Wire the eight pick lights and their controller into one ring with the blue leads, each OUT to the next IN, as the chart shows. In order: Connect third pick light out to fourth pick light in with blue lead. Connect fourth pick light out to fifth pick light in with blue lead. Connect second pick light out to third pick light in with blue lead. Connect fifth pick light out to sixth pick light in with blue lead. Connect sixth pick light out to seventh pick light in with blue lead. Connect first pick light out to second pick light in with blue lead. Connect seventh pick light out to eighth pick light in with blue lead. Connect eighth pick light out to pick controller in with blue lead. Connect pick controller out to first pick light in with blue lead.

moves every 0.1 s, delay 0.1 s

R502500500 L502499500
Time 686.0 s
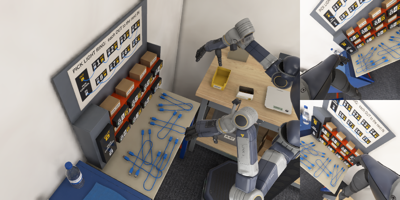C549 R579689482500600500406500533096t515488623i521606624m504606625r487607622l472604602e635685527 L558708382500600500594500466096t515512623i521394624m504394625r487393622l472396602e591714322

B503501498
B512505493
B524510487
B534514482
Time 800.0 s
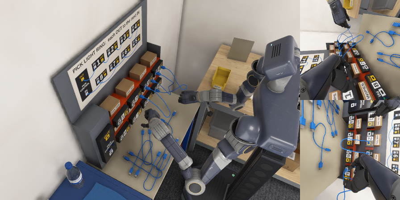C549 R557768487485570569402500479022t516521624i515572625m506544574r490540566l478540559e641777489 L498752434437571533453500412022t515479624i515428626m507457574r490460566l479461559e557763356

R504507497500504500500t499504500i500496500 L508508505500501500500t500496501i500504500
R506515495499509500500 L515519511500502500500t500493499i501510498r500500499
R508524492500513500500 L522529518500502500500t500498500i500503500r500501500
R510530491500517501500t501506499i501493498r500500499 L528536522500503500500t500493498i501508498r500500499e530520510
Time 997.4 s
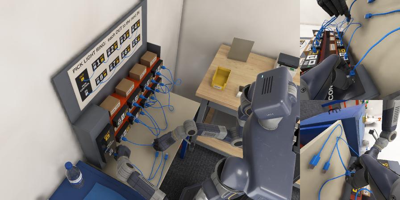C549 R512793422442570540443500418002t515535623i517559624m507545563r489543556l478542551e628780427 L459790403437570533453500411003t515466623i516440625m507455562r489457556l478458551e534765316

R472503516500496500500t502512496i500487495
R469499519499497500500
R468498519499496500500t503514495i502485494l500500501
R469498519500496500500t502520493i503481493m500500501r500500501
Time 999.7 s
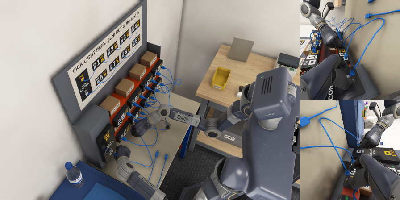C549 R480792443437570533453499412003t515535624i515560625m507545563r490544556l478542551e595773437 L459790403437570533453500411003t515466623i516440625m507455562r489457556l478458551e534765316

L498499501502501497500
L497499502501502498500
L497499502499503500500
L496499502496504502500
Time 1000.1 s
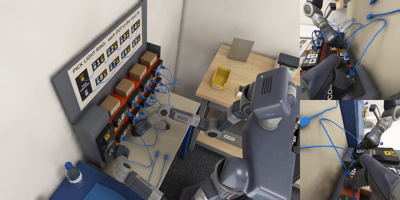C549 R480792443437570533453499412003t515535624i515560625m507545563r490544556l478542551e595773437 L458790404440572535451502413003t515466623i516440625m507455562r489457556l478458551e532764316

L495499503495505503500
L494499503496505503500
R501499501 L492498503497504503500t501484495i503516494
L491498503498503502500t500480493i503519492
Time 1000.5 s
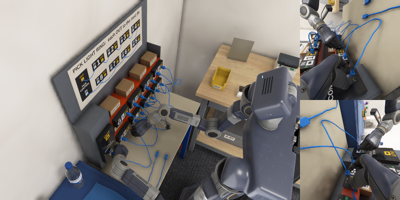C549 R481791443437570533453499412003t515535624i515560625m507545563r490544556l478542551e595773437 L456790405440572535445495416003t516466623i516441625m507455562r489457556l478458551e527761318

L491498502t500477491i504523490
L490499502499500501500t500475489i505526488
L489499501t500472487i506528486
L491498503t500471486i506530484
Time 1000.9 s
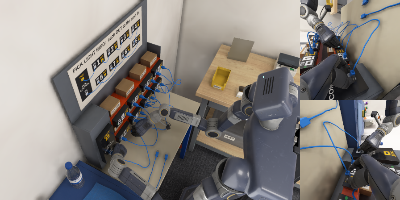C549 R481791443437570533453499412003t515535624i515560625m507545563r490544556l478542551e595773437 L454789406441573535443493418002t517465623i516440624m507455562r489457556l478458551e524758319

R500500500 L493497503t500472487
L492498501t499472487
L492499500
L496500500503497501500
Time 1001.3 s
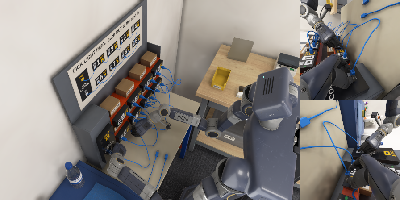C549 R481791443437570533453499412003t515535624i515560625m507545563r490544556l478542551e595773437 L454789406441573535443493418001t519464623i516440625m507455562r489457556l478458551e523758320

L500500500504495499500t501472487i506530485
L503501499505493498500e509507495
L505501499505493498500
L505500500
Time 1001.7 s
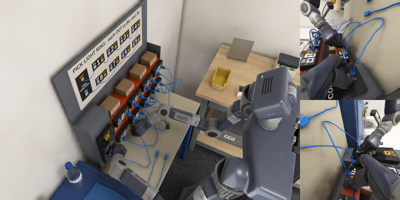C549 R480792444437570533453499412003t515535624i515560625m507545563r490544556l478542551e595773437 L454790406440572535449499414002t516464623i516440624m507455562r489457556l478458551e526760318

Lt504470485i506529485
L504499500501500500500
hold
hold
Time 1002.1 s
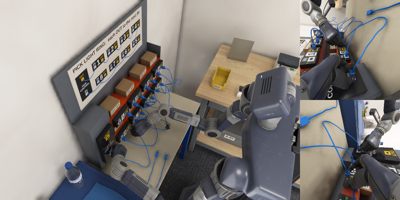C549 R480792444437570533453499412003t515535624i515560625m507545563r490544556l478542551e595773437 L454790406440572535451501413002t516464623i516440624m507455562r489457556l478458551e528761318

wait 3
R503498500
Lt506470485
R502499500
hold
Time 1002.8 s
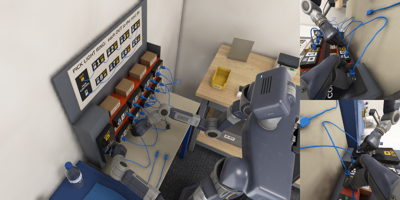C549 R481791444437570533453499412003t515535624i515560625m507545563r490544556l478542551e595773437 L454790406440571535451501413002t516464623i516440624m507455562r489457556l478458551e528761317

hold
hold
R501499501499499499500 Lt503484494i503516494
R501498502497498499500 Lt499500500i500501500
R500498502496498500500 Lt500501500i500499500
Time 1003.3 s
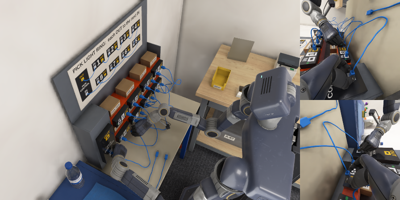C549 R480791444437571531454499411003t515535624i515560625m507545563r490544556l478542551e595773437 L454790406440571535451501413003t516465623i516440625m507455562r489457556l478458551e528761317

R500499502497498500500 Lt500502500i499497500
R499499502499498499500 Lt501503500i500497500
R497499503502497499500 Lt501509500i500492500m500500502r500501502l500501501
R495499504504495498500 Lt500511500i500492500m500501507r500500504l501503503
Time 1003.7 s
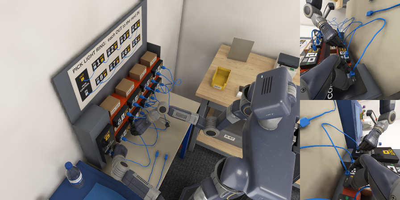C549 R480791444437573527457496410003t515535624i515560625m507545563r490544556l478542551e593772439 L455790405440572535451501413008t516469624i515436625m507455562r489457556l478458551e529762317

R495499504505494498500 Lm500501506r500502506l501502506
R495498505505495498500t501516494i503483493 Lt499504501i499497501m500500506r500501503l501502505
R494498506504496499500t501519493i504479492 Lm500500506r501503504l500500502
R494498507502498499500t501522491i505476490 Li500499500r500502503l500500502
